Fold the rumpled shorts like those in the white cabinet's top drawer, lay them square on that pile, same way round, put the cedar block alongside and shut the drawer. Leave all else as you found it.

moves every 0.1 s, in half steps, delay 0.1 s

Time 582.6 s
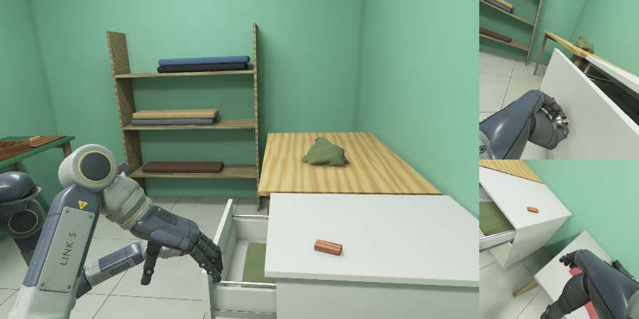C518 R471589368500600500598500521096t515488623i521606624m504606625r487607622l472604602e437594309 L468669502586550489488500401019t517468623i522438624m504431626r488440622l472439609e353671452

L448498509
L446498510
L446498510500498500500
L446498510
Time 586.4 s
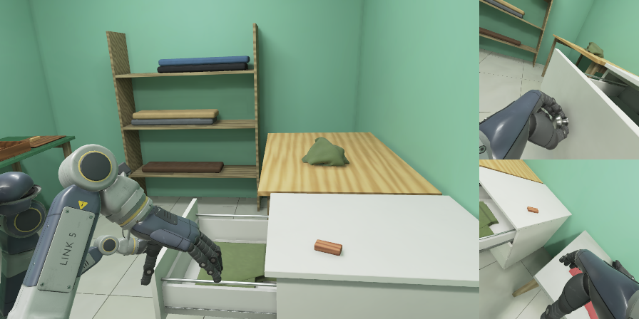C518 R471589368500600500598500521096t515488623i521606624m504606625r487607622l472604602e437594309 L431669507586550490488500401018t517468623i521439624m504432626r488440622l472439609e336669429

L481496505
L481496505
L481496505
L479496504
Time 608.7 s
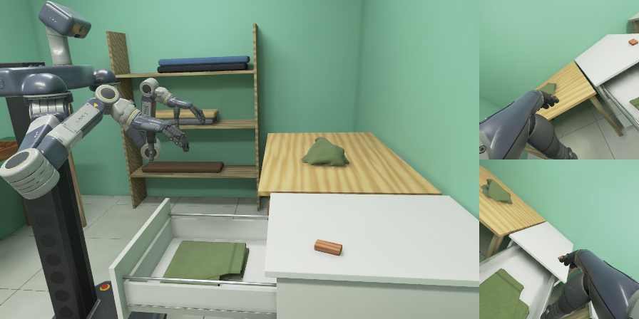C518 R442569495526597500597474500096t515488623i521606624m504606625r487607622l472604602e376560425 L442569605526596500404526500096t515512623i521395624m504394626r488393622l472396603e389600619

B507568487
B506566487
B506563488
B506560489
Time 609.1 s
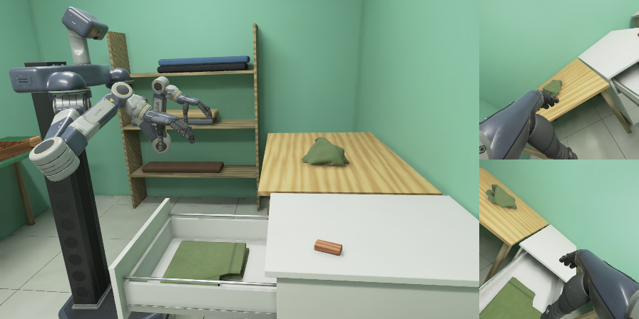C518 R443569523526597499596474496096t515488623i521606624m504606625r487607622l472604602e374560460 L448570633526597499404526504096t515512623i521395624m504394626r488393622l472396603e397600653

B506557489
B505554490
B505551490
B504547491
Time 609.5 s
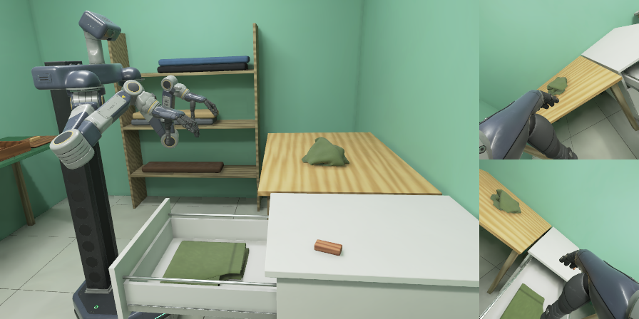C518 R445569544526597498596474493096t515488623i521606624m504606625r487607622l472604602e374560483 L453570653526596498404526507096t515512623i521395624m504394626r488393622l472396603e402600675

B504543492
B504539493
B503535493
B503530494
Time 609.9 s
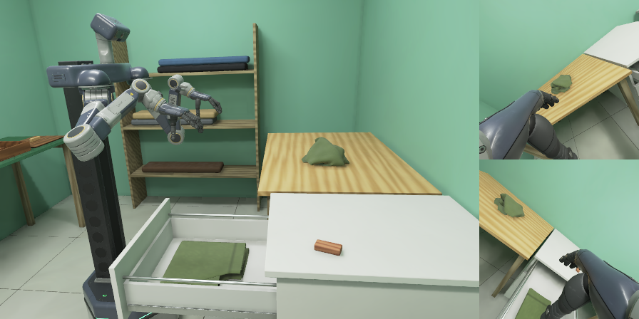C518 R446569557526597497596474491096t515488623i521606624m504606625r487607622l472604602e374560496 L457569667526596498404526509096t515512623i521395624m504394626r488393622l472396603e406600688

B502526495
B502521496
B501517497
B501512498
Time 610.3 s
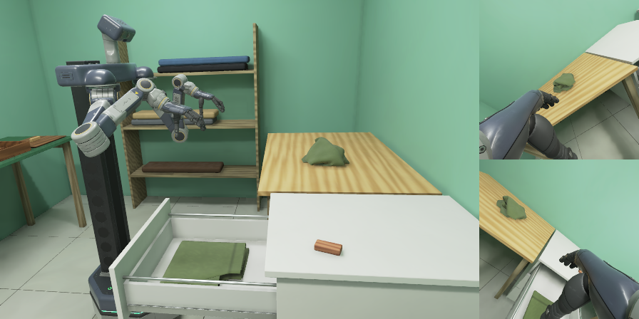C518 R447569567526597497596474489096t515488623i521606624m504606625r487607622l472604602e374560509 L460570676526596497404526510096t515512623i521395624m504394626r488393622l472396603e410600700

B501507499
hold
B504504500
B511510500
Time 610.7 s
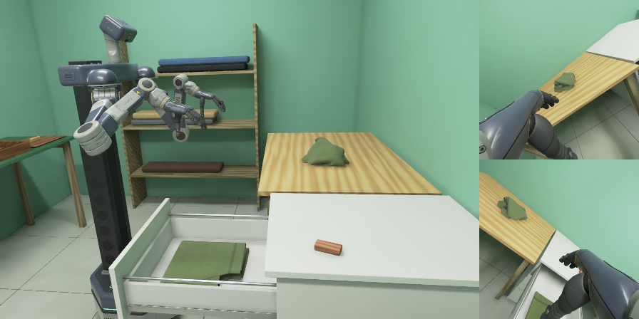C518 R447569569526597497596474489096t515488623i521606624m504606625r487607622l472604602e374560510 L460569678526596497404526511096t515512623i521395624m504394626r488393622l472396603e410600702

B519517500
B525522500
B531528500
B537533500
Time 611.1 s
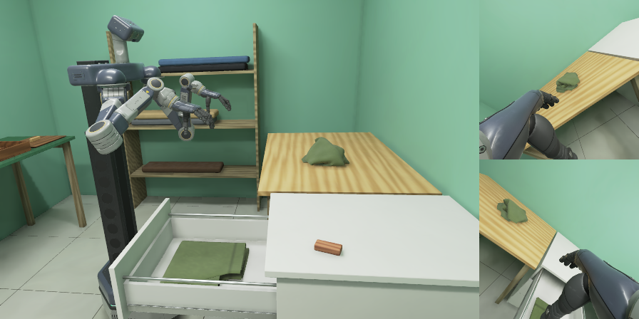C518 R459569577526597497596474489096t515488623i521606624m504606625r487607622l472604602e387560519 L472569686526596498404526511096t515512623i521395624m504394626r488393622l472396603e422600710

B542537500
B545540501
B548543501
B550545500
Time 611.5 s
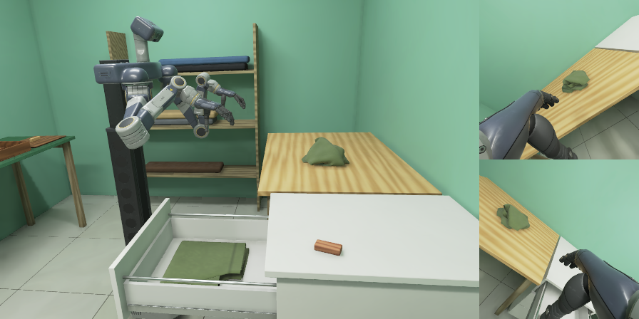C518 R478569590526597497596474489096t515488623i521606624m504606625r487607622l472604602e402560530 L491569699526596498404526511096t515512623i521395624m504394626r488393622l472396603e438600721

B551546500
B550546501
B549545501
B548543500
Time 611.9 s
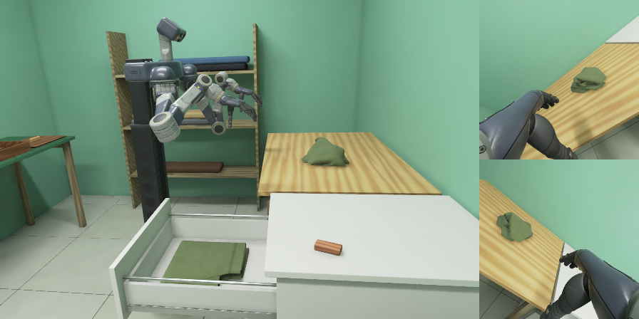C518 R505569610526597497596474489096t515488623i521606624m504606625r487607622l472604602e432560551 L518570719526597498404526510096t515512623i521395624m504394626r488393622l472396603e468600743

B545540500
B541537501
B536533501
B531528500
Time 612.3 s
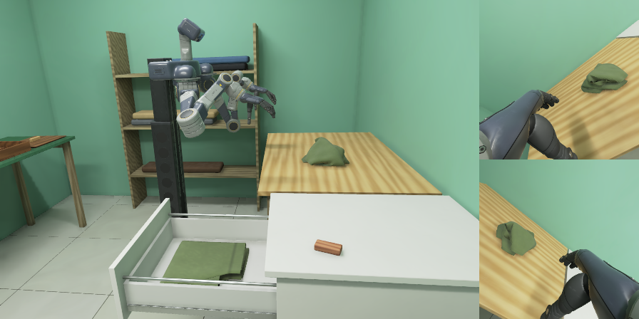C518 R526569625526597497596474490096t515488623i521606624m504606625r487607622l472604602e452560566 L538570734526597497404526510096t515512623i521395624m504394626r488393622l472396603e488600757

B525522500
B518516500
B511510500
hold
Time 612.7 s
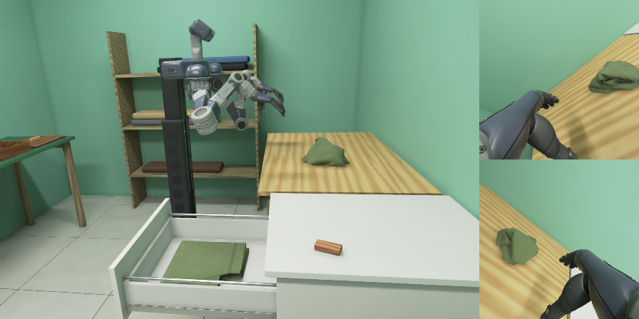C518 R535569631526597497596474490096t515488623i521606624m504606625r487607622l472604602e462560572 L548570741526597497404526510096t515512623i521395624m504394626r488393622l472396603e497600764

hold
hold
hold
hold
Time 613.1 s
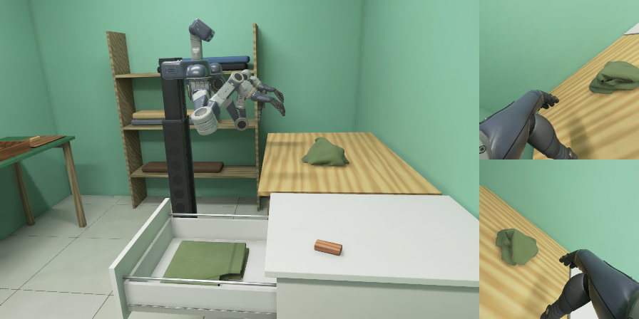C518 R534569631526597497596474489096t515488623i521606624m504606625r487607622l472604602e462560572 L547569740526596498404526510096t515512623i521395624m504394626r488393622l472396603e497600764

hold
hold
hold
hold
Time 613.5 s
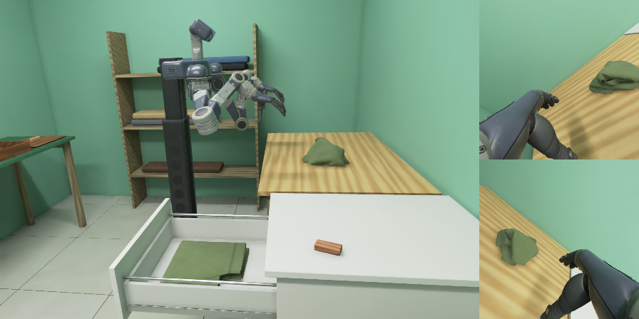C518 R535569631526597497596474490096t515488623i521606624m504606625r487607622l472604602e462560572 L547569740526597498404526510096t515512623i521395624m504394626r488393622l472396603e497600764

hold
hold
hold
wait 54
B504502500
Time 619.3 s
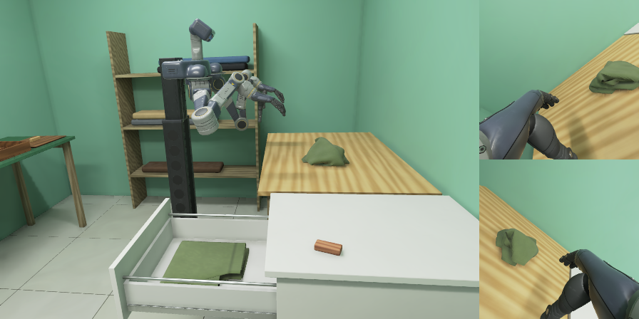C518 R535569631526597497596474490096t515488623i521606624m504606625r487607622l472604602e462560572 L547569740526596498404526510096t515512623i521395624m504394626r488393622l472396603e497600764

B514507499
B528513499
B539518499
B546521498
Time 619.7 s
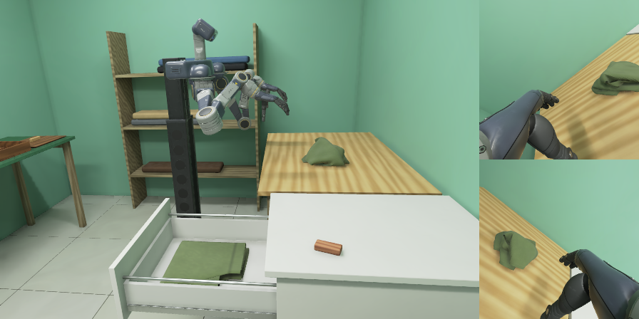C518 R545569634526596497596474489096t515488623i521606624m504606625r487607622l472604602e473560576 L557569743527596498404527511096t515512623i521395624m504394626r488393622l472396603e508600767

B547522498
B544520498
B535516498
B523510499
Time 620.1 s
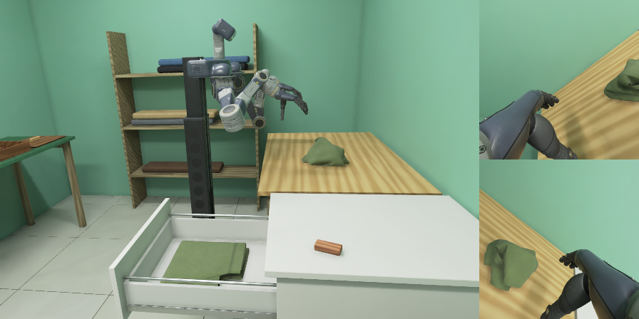C518 R566570641525597497596475489096t515488623i521606624m504606625r487607622l472604602e492560582 L580570750526597497404526511096t515512623i521395624m504394626r488393622l472396603e529600773

hold
hold
hold
hold
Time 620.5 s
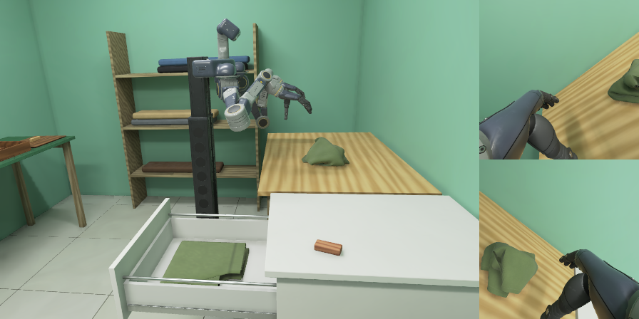C518 R566569641526596497596474489096t515488623i521606624m504606625r487607622l472604602e493560583 L580569750527596497404527511096t515512623i521395624m504394626r488393622l472396603e531600774

hold
hold
hold
hold
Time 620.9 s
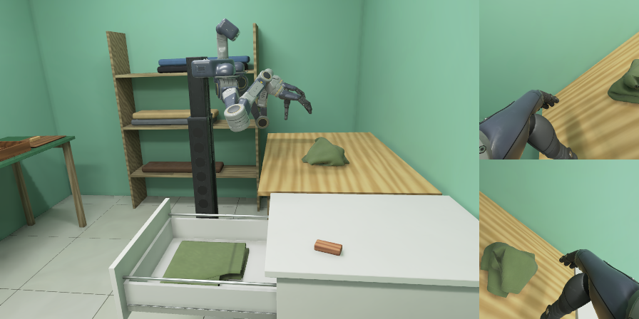C518 R568569641526597497596474489096t515488623i521606624m504606625r487607622l472604602e494560583 L581570750526597497404526511096t515512623i521395624m504394626r488393622l472396603e531600774

hold
hold
hold
hold
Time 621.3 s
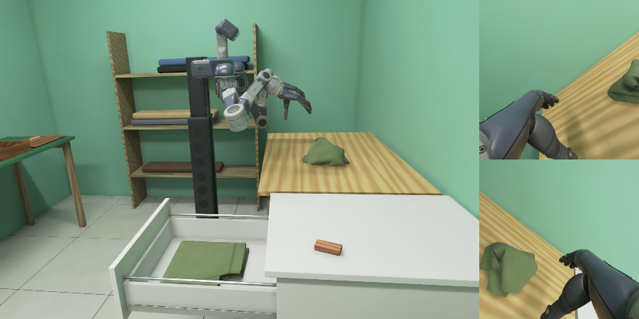C518 R567569641526597497596474489096t515488623i521606624m504606625r487607622l472604602e494560583 L581569750526596497404526511096t515512623i521395624m504394626r488393622l472396603e531600774

hold
hold
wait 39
R502508504499498502500t500508501i500492501m500492500r500492500l500494503 L496500502500504500500
R509520505500494504500t500512501i500488501m500488500r500488500l500491505 L494502503498508499500
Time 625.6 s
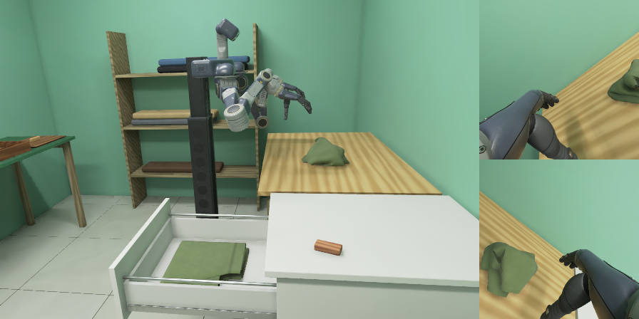C518 R567569641526597497596474489096t515488623i521605624m504606625r487606622l472604602e494561583 L581569750526596497404526512096t515512623i521395624m504394626r488393622l472396603e531600774

R515532506500492504500t500512501i500487501m500488500r500488500 L493504505499512497500
R519540507499490506500t500512500i500489500m500488500r500488500l501494503 L490504506499516497500
R524550507499486509500t500512500i500489500m500488500r500488500l501491503 L487504506499522497500
R528560512501484510500t500512500i500489500m500488500r500488500l501490502e499520509 L486506508498526496500
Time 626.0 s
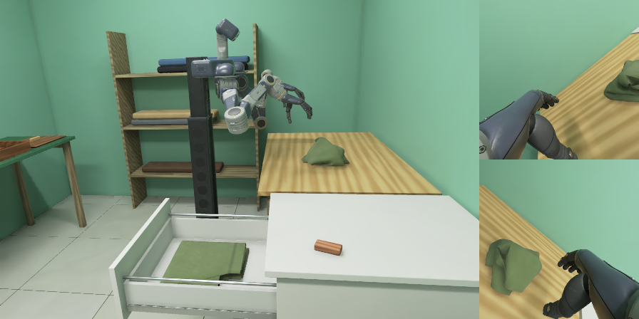C518 R571577642521598498598479496070t515504624i521589626m504590625r488590622l472594607e493565585 L579570751527596494406528522096t515512623i521395624m504394626r488393622l472396603e526602775

R531564511498484511500t500503500i500499500m500499500r500495500l500492501e505516507 L486508508498526496500
R531564511498484511500t501513499i500495499m500497499r500495500l500493500e511514509 L486508508498526496500
R531566511498484511500t500503500i500496500m500495500e512514507 L486508508498526496500
R531566511499484509500t500503500m500495500r500497500 L485508510499526497500
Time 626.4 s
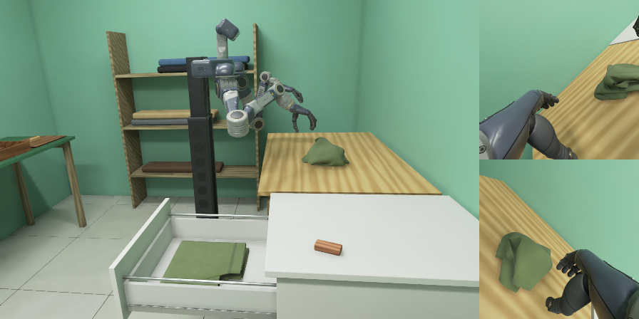C518 R577590644513599499599487506056t515513624i521583625m504584625r488582622l473584609e495567586 L577572752528595488412530537096t515512623i521395624m504394626r488393622l473396603e521604775

R532564512501484510500t500501500m500500501 L486506508499528497500
R531562511500484512500t500499500m500499500 L486508508497526498500
R527554509499486509500 L489508507498522499500
R521546508499488506500 L490506506499518497500
